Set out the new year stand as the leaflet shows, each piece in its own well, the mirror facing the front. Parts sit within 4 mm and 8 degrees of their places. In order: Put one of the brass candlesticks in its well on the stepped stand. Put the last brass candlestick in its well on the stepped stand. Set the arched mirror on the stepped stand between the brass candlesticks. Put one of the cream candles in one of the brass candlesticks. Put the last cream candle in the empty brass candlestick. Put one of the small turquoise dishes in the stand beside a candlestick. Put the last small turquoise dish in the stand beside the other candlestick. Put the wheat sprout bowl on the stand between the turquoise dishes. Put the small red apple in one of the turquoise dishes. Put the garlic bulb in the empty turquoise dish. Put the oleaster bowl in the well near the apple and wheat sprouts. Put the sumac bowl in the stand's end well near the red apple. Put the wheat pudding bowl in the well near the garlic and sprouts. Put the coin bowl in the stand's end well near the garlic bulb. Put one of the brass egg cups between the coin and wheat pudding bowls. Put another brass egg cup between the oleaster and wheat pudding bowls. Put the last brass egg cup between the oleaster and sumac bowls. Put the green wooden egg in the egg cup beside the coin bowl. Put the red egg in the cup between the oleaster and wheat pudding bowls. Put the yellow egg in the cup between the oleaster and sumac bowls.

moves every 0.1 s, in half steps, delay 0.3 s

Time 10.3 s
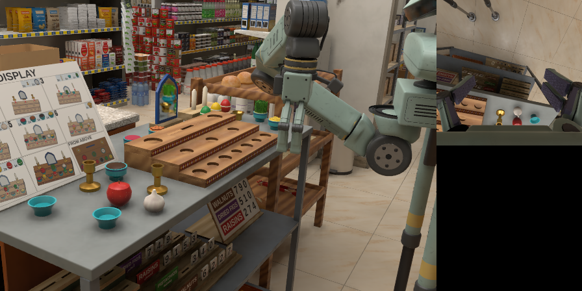C518 R543573483500600500474500403120e540551564

hold
R500496500
R500484500e500484500
R500468500e500468500
R500454500e500456500
R500446500e501452497
R500448500e501452497
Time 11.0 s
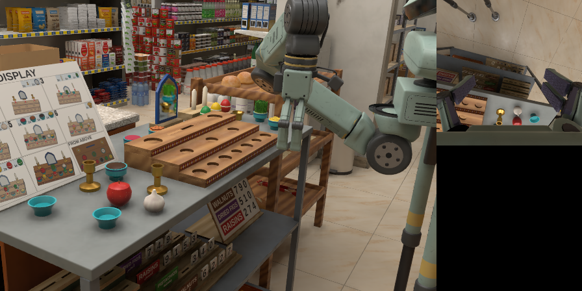C518 R543570483500600500474500403120e540550564

R500456500e500456500
R500458500e500456500
R500456500e500454500
R500456500e500456500
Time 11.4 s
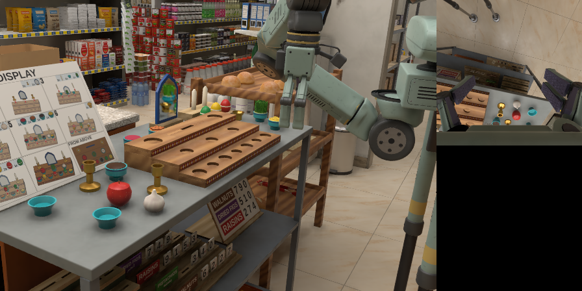C518 R543559483500600500474500403120e540540564

R500456500e500456500
R500460500e500458500
R500468500e499462503
R500484500e497478503
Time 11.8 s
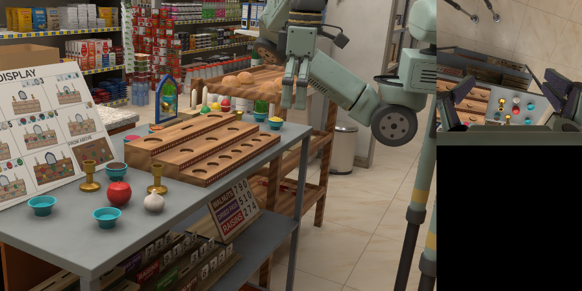C518 R543550483500600500474500403120e540530564

hold
hold
hold
hold
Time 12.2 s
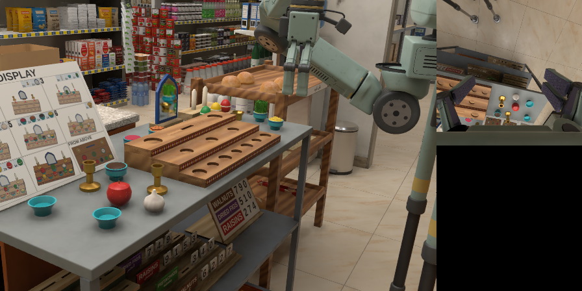C518 R543545483500600500474500403120e540523564

hold
B504501497
B514505491
B528509482
B540513474
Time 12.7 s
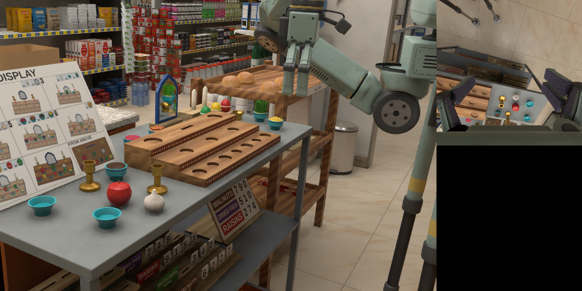C518 R543545483500600500474500403120e540523564

B550516468
B557518463
B560519461
B560519461
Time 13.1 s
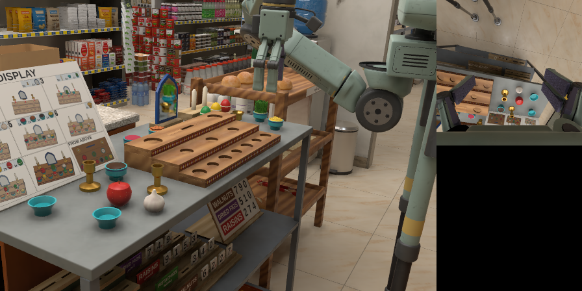C518 R527545490499600500469500405120e531523570

B557518463
B550515467
B542513472
B531510479
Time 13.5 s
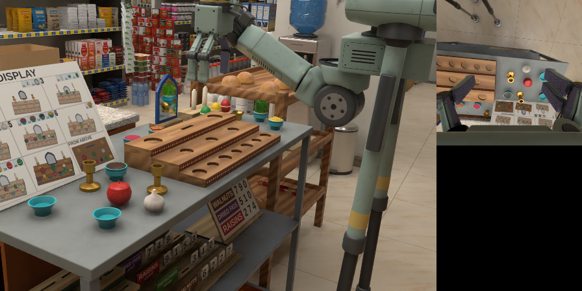C518 R496545506500600500458500409120e510523585

B518506488
hold
hold
hold
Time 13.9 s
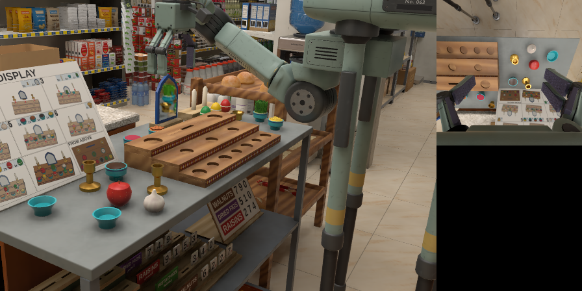C518 R477545519500600500451500413120e496523598

hold
hold
hold
hold
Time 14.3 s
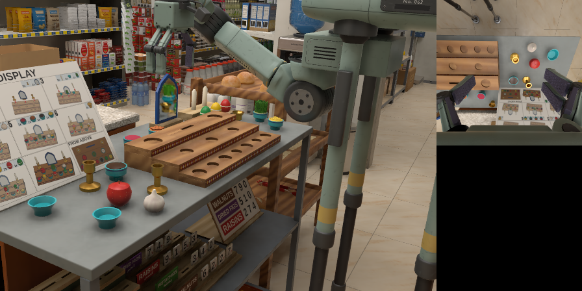C518 R478545519500600500451500413120e495523599

R497506499500500500460
R495516498500500500460
R491538495500500500460
R488560492500500500460
R485578491500500500460
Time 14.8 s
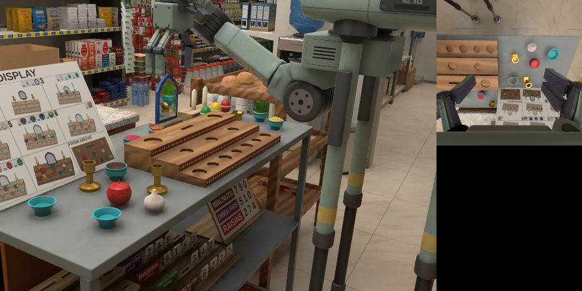C518 R477546519500600500451500413117e495523599

R485590491500500500460
R485594491500500500460
R485594491498500501467
R485592491
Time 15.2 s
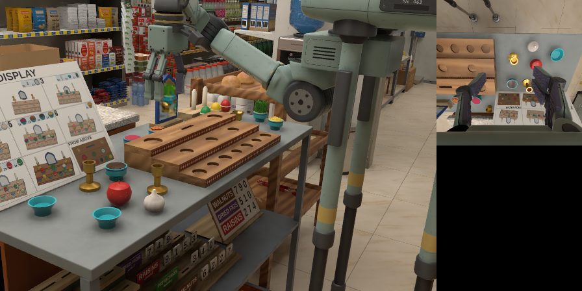C518 R475559518500600500451500413084e492529600

R486590493
R489578494
R493560494
R497542497500500500500
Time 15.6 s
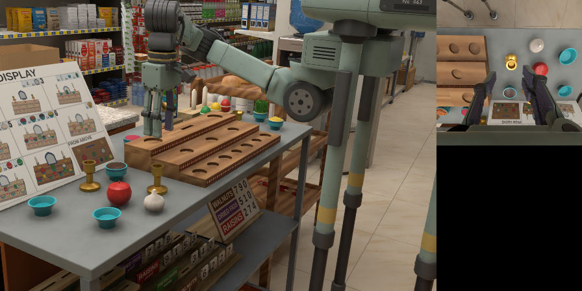C518 R471579516500600500451500413047e489539602

R497528499
R500518500
R500510500
hold
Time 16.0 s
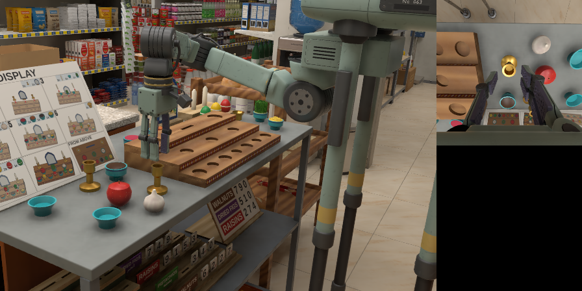C518 R470591515500600500451500413046e487545602

R501502502
hold
R500500500
hold
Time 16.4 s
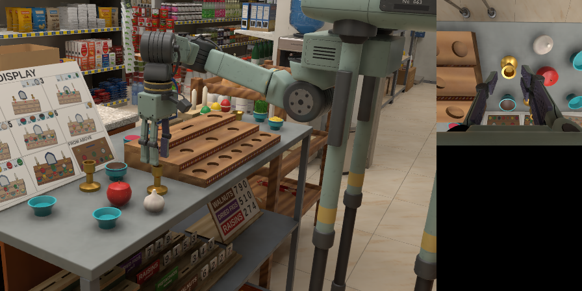C518 R470593515500600500451500413046e487546603

R500506500
R501514502
R501526502
R500534500
R500530500
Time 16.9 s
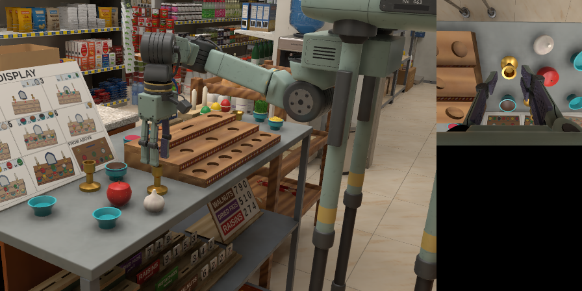C518 R470594515500600500451500413046e487547603

R500518500
R500510500
R500506500
R500504500
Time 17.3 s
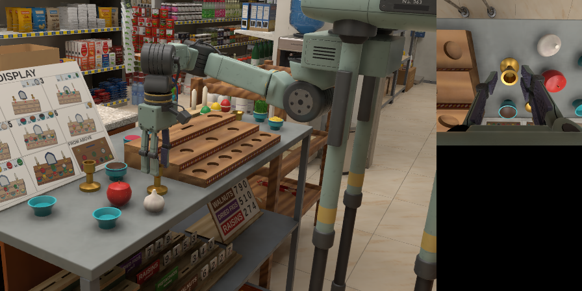C518 R470600515500600500451500413046e487550603

hold
hold
hold
R500500500500500500479
